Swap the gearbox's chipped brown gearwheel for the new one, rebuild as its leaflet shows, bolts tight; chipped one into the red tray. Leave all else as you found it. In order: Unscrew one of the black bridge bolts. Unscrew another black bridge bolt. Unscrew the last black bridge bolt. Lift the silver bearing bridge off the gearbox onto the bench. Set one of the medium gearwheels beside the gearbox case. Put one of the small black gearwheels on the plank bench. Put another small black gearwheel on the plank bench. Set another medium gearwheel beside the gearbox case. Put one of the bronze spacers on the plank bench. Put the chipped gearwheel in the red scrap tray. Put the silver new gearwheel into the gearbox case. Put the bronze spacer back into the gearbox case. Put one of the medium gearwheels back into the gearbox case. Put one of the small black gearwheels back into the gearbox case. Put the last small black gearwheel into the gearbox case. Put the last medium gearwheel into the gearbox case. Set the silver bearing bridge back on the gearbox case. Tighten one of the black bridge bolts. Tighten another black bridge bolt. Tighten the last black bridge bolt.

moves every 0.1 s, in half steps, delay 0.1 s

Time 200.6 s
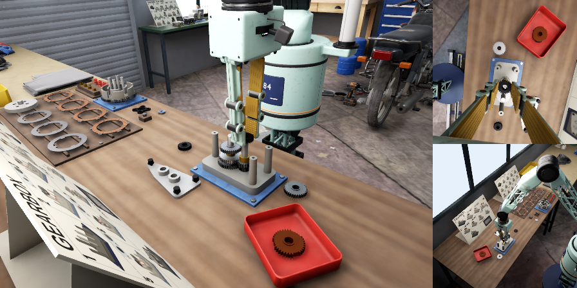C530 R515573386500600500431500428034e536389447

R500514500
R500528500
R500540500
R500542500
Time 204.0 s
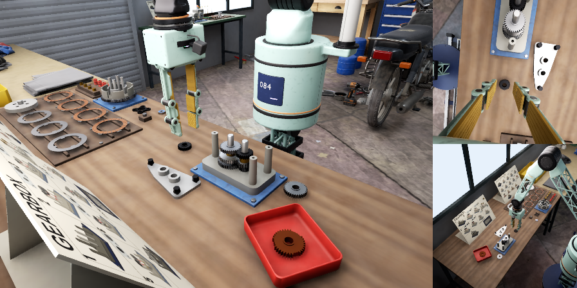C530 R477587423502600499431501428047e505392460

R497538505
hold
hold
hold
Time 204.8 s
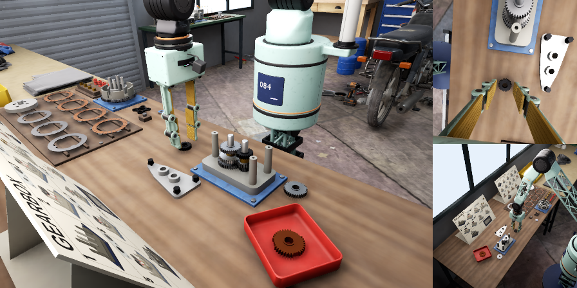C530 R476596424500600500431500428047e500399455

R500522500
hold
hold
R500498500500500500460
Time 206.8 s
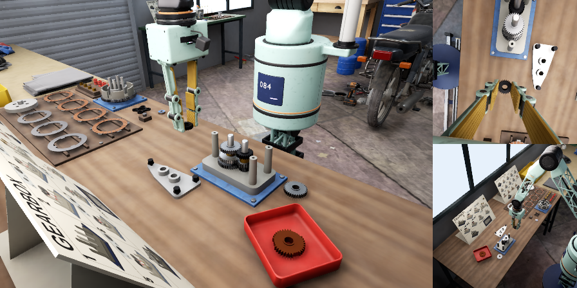C530 R480580421499600499430499429033e508390461

R565436439
R572456429500502498500
R577472425
R578490422
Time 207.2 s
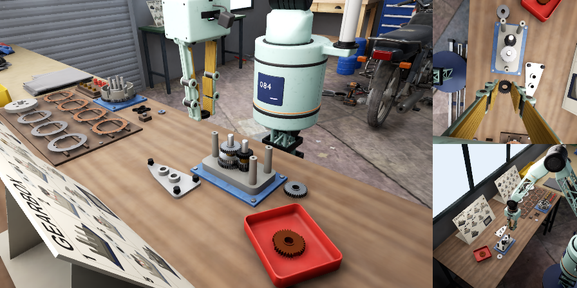C530 R493568408499600501429500429033e523383462

R575504427497502496500
R558522444
R537530466
R517524483
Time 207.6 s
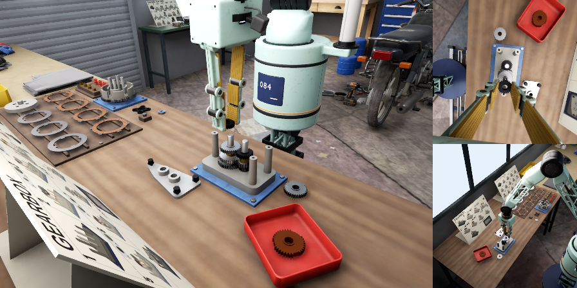C530 R506569395499600501428500430033e532385454

hold
hold
hold
R500504500
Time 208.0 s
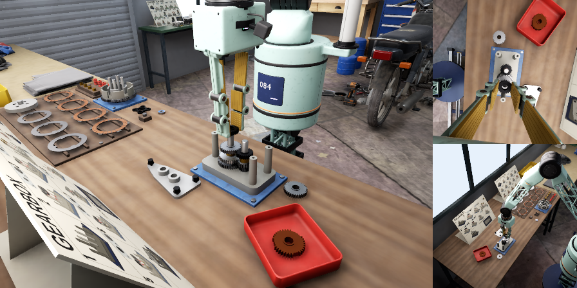C530 R507571393500600500428500430033e532387452

R500508500
R500510500
R502512500
R502512500
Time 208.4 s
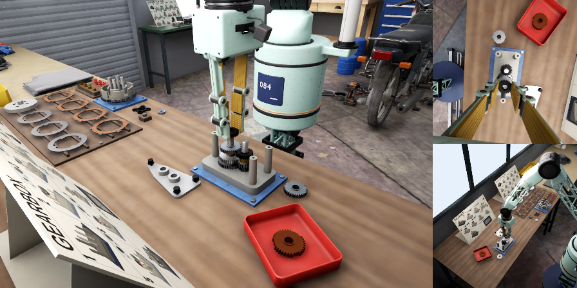C530 R507573393500600500428500430033e531388451

R500514500
R500526500
R500536500
R500530500
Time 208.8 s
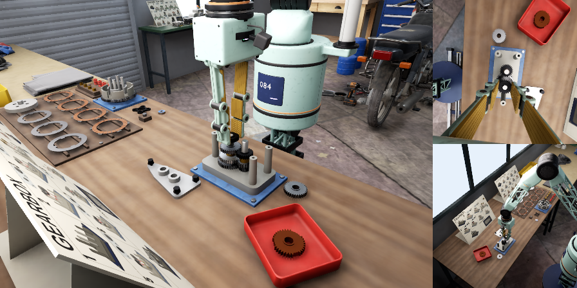C530 R507577393500600500428500430033e530390448

hold
hold
R500502500500500500513
hold
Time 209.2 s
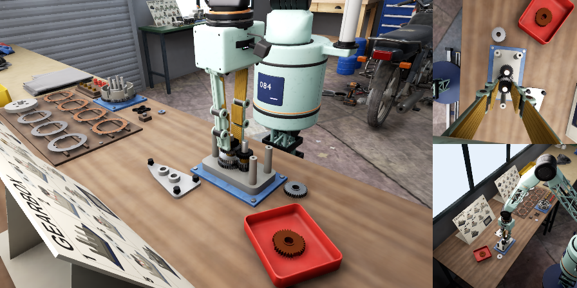C530 R507580393500600500428500430033e529392446

hold
hold
R500482500
R500452500
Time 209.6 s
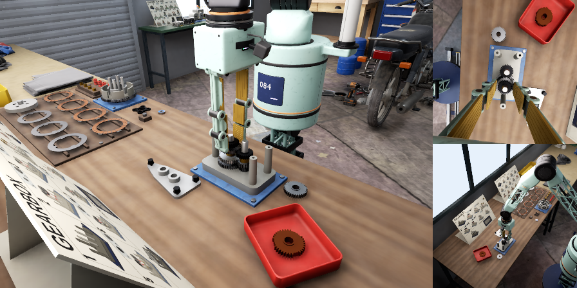C530 R507580393500600500428500430047e529392446

R510434496500500500514
R524442486
R548466470
R572484458502498500500
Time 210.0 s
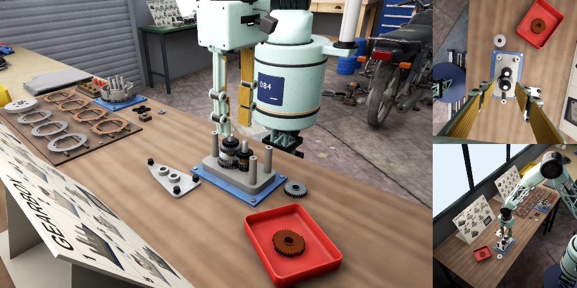C530 R511568391500600499428499430061e533386452

R587502449
R591520449
R587536449500498498500
R579552453
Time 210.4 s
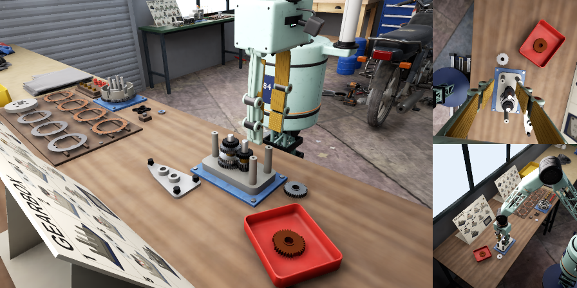C530 R528570381499600501429500430061e544387447

R567570461
R552586469497498496500
R535586480
R519576491496498499500
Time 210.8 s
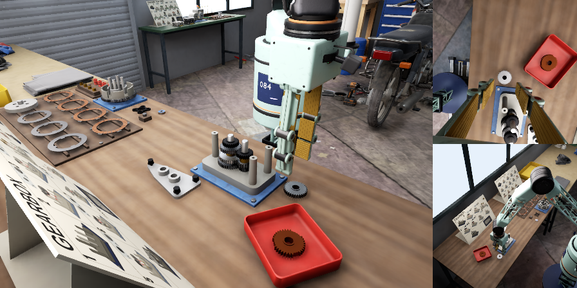C530 R541584374499600502430501429061e551397434

R508550497496498499500
R500524502
R498506500
hold
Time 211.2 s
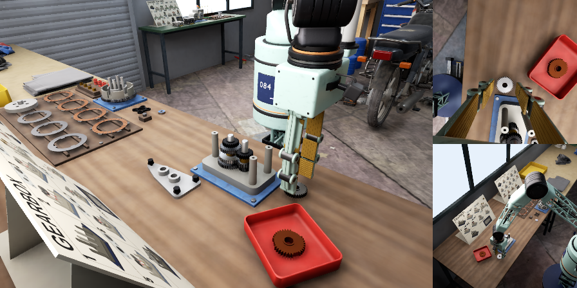C530 R542593373500600501431500428061e552404427

hold
R498510500
R498518500
R500528500
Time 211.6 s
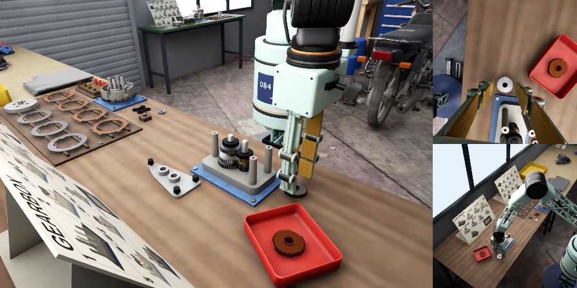C530 R542594373500600500431500428061e551404427

R500530500
R500520500
hold
hold
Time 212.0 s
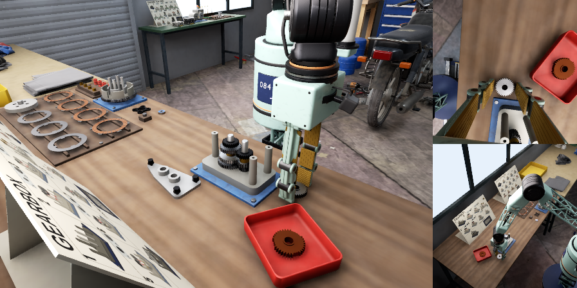C530 R542599373500600500431500428061e550408423

R500500500500500500460
R500502500500500500460
R500500500500500500460
R500500500500500500460
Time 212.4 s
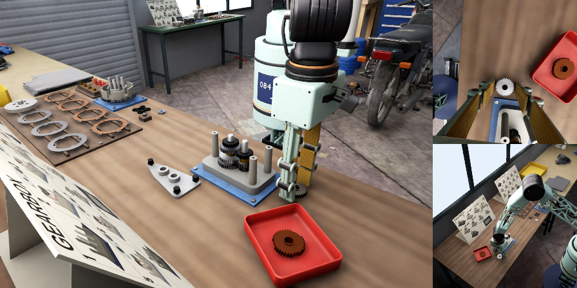C530 R542599373500600500431500428053e550408423

R500500500500500500460
R500500500500500500490
R500500500500500500490
R500500500500500500490
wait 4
R500484500
R500464500
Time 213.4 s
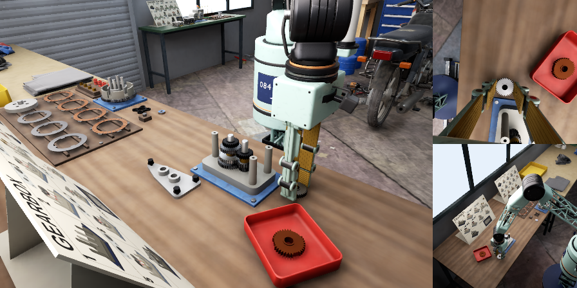C530 R542599373500600500431500428046e550408423

R496432503
R488410504
R474398512
R459400519
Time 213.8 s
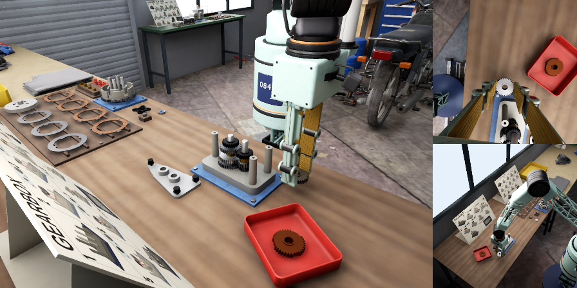C530 R541587373500600499431499428046e551400431

R438416530
R423434537
R411464541
R410488543
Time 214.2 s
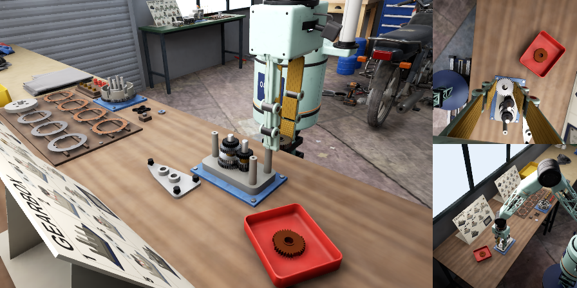C530 R530569379501600499431499428046e546388445

R431514534
R457526521
R481524507
R494512503
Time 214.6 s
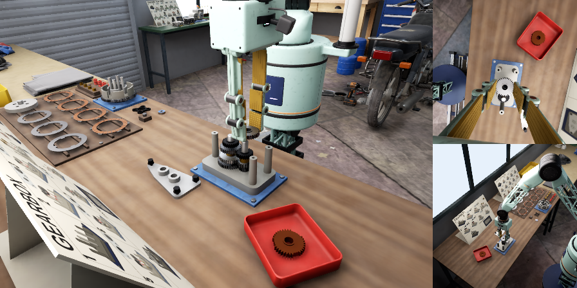C530 R516570386502600499431501428046e536388449

hold
hold
R500504500
R500508498
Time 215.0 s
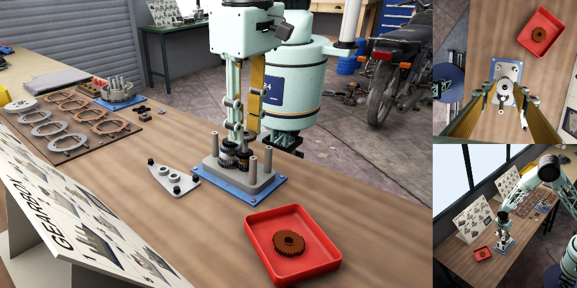C530 R515571386500600500431500428046e537388448

R500510498
R500510500
R500510500
R500514500
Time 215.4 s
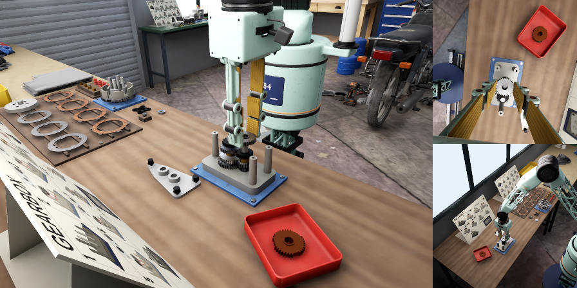C530 R515573386500600500431500428046e536390446

R500526500
R500536500
R500530500
hold
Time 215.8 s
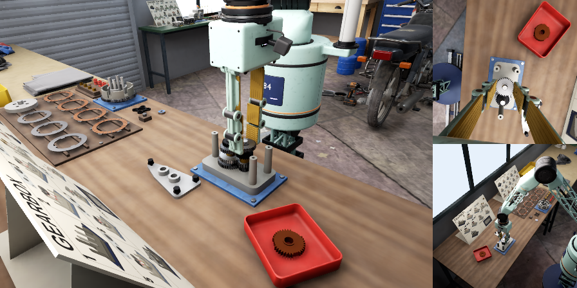C530 R515578386500600500431500428046e535393443

hold
hold
R500502500500500500513
hold
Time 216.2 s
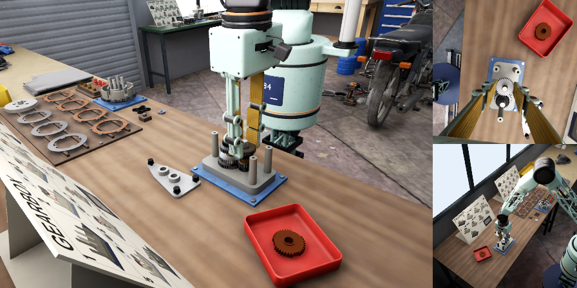C530 R515580386500600500431500428046e535393442

hold
hold
hold
hold
R500482500
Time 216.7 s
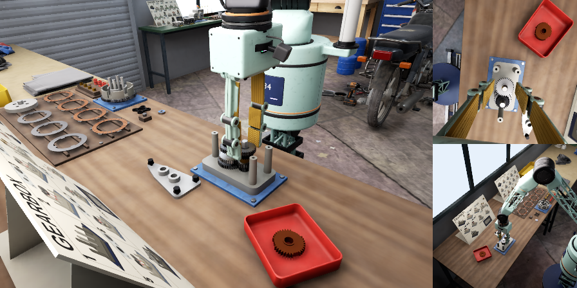C530 R515580386500600500431500428059e535393442

R500454500
R488436502500500500480
R468444503
R438464502
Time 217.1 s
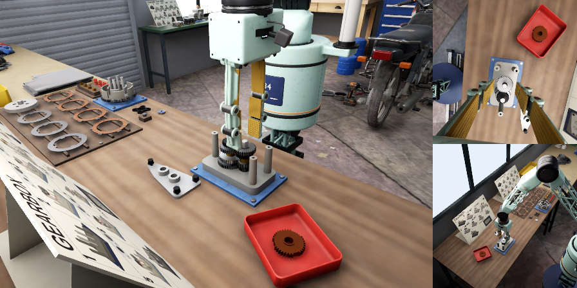C530 R514572386500600500431500428059e536389447

R410482505
R393500505
R388516506
R391532506
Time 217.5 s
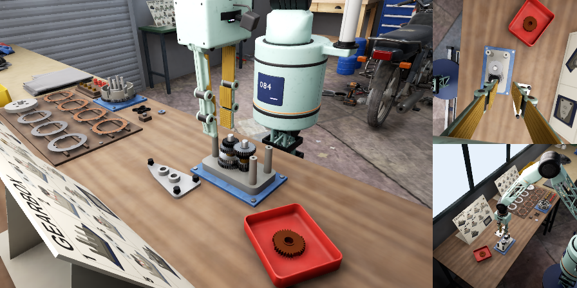C530 R498567387501600500431500428039e527388452

R397546505
R410564505
R426580504
R448586502
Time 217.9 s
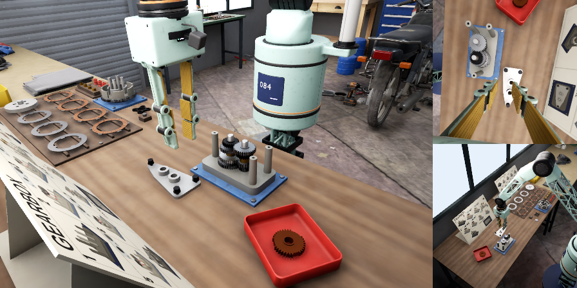C530 R477576388502600500431502428039e512397449

R472578501
R490554502
R498526500
hold
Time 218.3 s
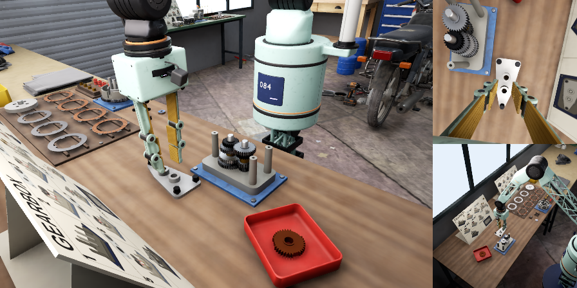C530 R470591389502600501431502428039e504408442

hold
hold
R500508500
R500516500
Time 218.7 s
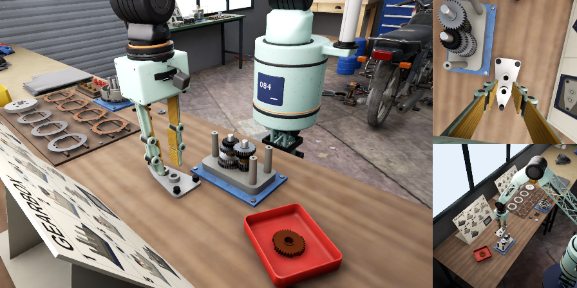C530 R470592389500600500431500428039e504408442

R500528500
R500532502
R500524500
hold
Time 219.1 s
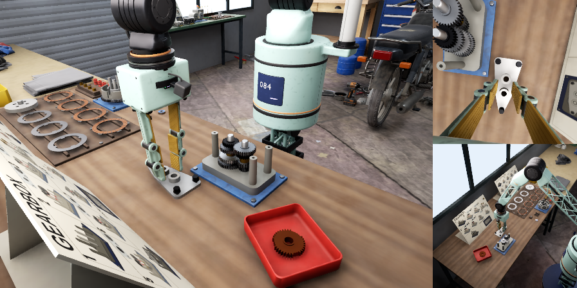C530 R470596389500600500431500428039e503411440

hold
R500500500500500500460
hold
hold
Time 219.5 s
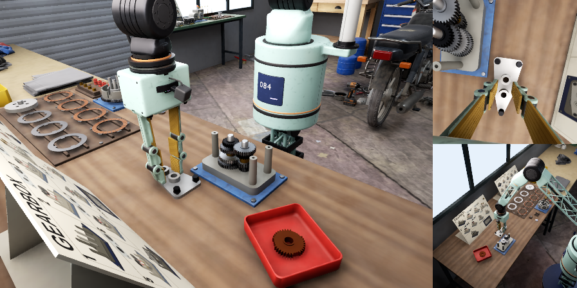C530 R470598389500600500431500428039e502412439

hold
hold
hold
hold
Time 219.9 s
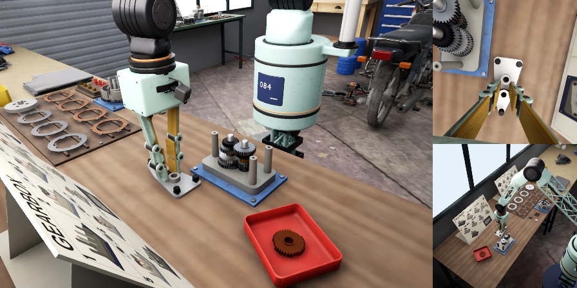C530 R470598389500600500431500428023e502412439

hold
R500478500
R500454500
R506422501
R516406501
R533398503
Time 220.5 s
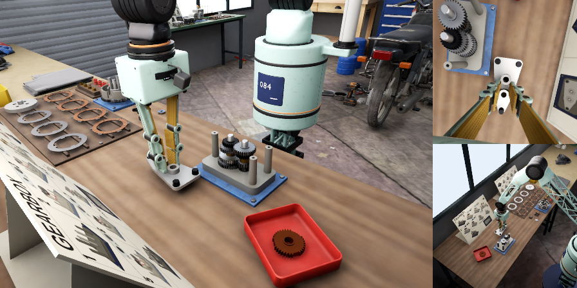C530 R470589389500600500431500428023e505406443

R551404502
R569422501
R583436501
R596454503
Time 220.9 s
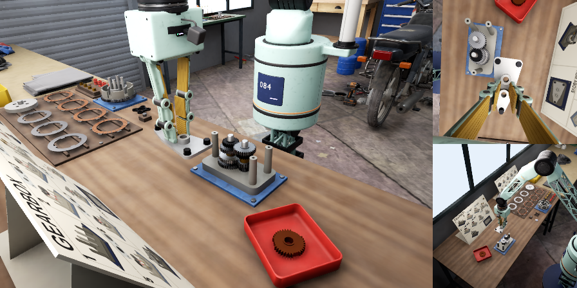C530 R480570389499600499431499428023e517392452

R602470504
R606492503
R600510502
R577528502
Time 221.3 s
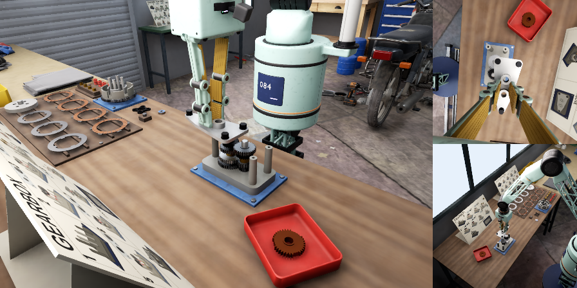C530 R500564390498600500431499428023e530385455

R547536502
R520528501
hold
hold
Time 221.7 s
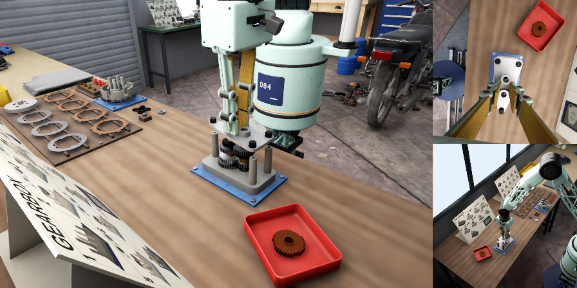C530 R511570390499600500431500428023e535387451

hold
hold
hold
R502504498
R502508498
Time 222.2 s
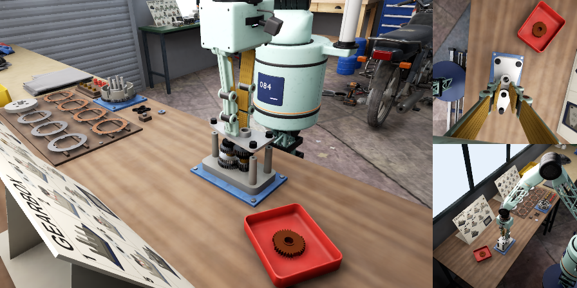C530 R511570390500600500431500428023e534387451

R502512500
R500510500
R500510500498500500500
R500510500
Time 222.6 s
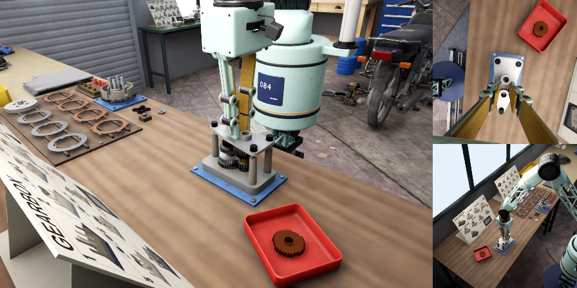C530 R511572390500600500431500428023e534388449

R500512500
R500512500
hold
hold
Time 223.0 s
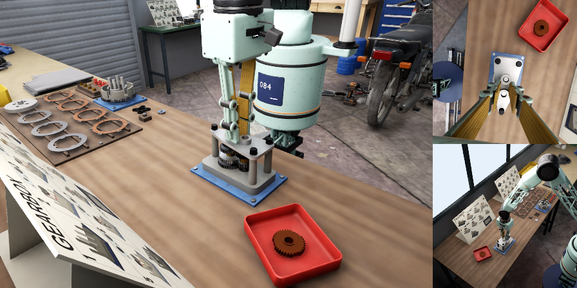C530 R511574390500600500431500428023e533389448

R500502500
hold
R500504500500500500512
hold
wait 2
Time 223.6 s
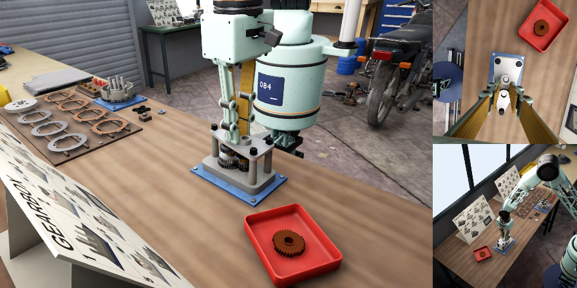C530 R511575390500600500431500428029e533389448

hold
hold
R500490500
R500470500
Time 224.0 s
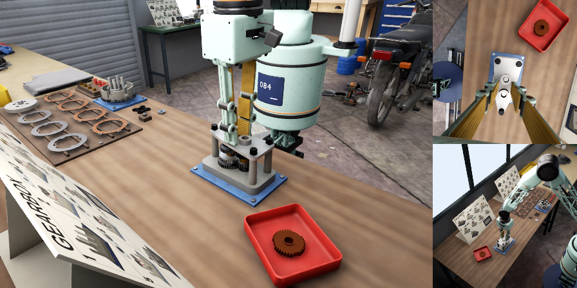C530 R511574390500600500431500428035e533389448

R497458505500482500500
R489464510500452500500
R481480517500430500489
R470488527502422500500
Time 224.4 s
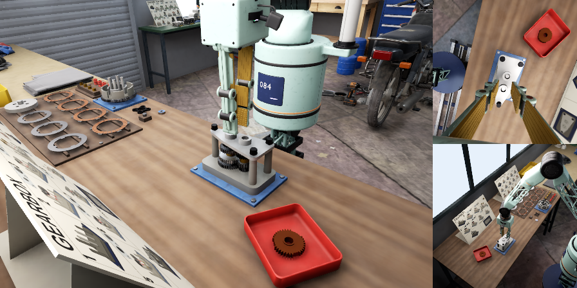C530 R510567391500600499448499415035e534386452

R463492536502422500500
R459500537500424500500
R461506537500424500500
R469514531500422502500
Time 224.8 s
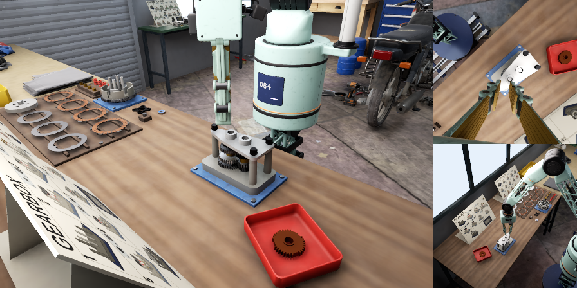C530 R503566398501600499501499400024e530384457

R475520522500422502500
R486524512502420502500
R493530505502418502500
R500528500500432502476
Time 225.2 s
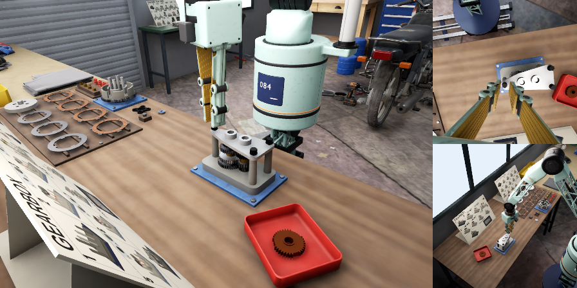C530 R498571402501600500555499416024e526385457

R500514502500462502500
hold
hold
hold
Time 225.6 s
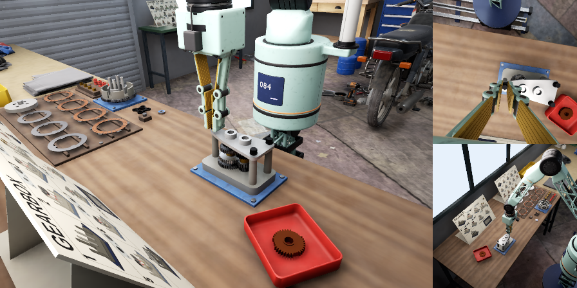C530 R498573402500600500574500433012e525387455

hold
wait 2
R500500500500534500500
R500500500500568500500
R500502500500586500500
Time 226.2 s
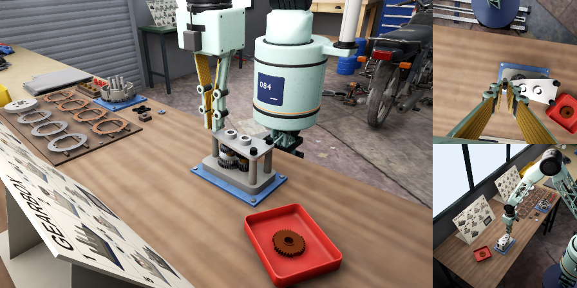C530 R498573402500600500568500426012e525387455

R500502500500586500500
R500504500500586500500
R500504500500584500500
R500504500500586500500
